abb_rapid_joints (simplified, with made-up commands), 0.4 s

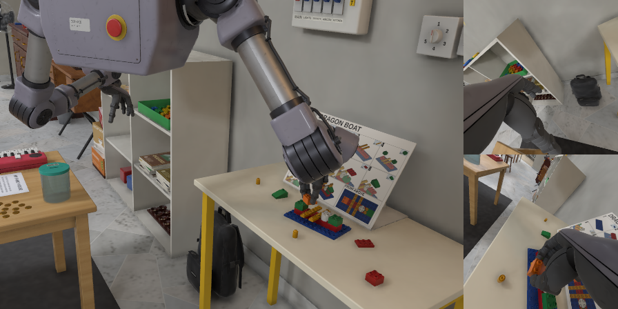R joints -19 38 108 57 -55 -36, 361 -373 117, -2 0 -100, 77 64 -1, 25, tips 15 24 124, 22 64 125, 5 64 125, -12 43 56, -28 41 51. L joints 1 25 109 21 -71 9, 487 386 218, 0 0 -100, -100 0 0, 96, tips 15 12 123, 26 -105 124, 5 -106 125, -16 -106 122, -40 -102 103. Torso joints 547. Base. Camera -768 -575 647, 87 35 -34, 39 -92 5
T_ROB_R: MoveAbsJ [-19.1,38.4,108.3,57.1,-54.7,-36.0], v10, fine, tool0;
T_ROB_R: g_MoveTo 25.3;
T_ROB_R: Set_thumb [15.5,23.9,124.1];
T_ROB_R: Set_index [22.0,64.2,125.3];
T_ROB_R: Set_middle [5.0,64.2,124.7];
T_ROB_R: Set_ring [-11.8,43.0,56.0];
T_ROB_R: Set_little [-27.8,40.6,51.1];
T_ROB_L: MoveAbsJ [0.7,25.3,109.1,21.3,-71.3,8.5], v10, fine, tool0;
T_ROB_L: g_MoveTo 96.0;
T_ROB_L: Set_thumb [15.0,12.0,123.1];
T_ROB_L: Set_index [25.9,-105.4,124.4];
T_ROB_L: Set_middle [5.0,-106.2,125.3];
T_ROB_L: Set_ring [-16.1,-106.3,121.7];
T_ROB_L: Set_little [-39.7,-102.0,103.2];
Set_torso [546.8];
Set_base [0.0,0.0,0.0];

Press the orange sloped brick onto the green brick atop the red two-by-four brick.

T_ROB_R: MoveAbsJ [-13.1,20.7,105.6,23.7,-55.3,-6.3], v400, fine, tool0;
T_ROB_R: g_MoveTo 10.4;
T_ROB_R: Set_thumb [20.3,60.0,110.0];
T_ROB_R: Set_index [20.0,45.4,118.5];
T_ROB_R: Set_middle [5.0,48.3,117.7];
T_ROB_R: Set_ring [-11.6,42.2,55.6];
T_ROB_R: Set_little [-27.6,40.7,51.1];
T_ROB_L: MoveAbsJ [0.7,25.4,109.1,21.4,-71.3,8.5], v10, fine, tool0;
Set_base [0.1,-0.1,0.0];
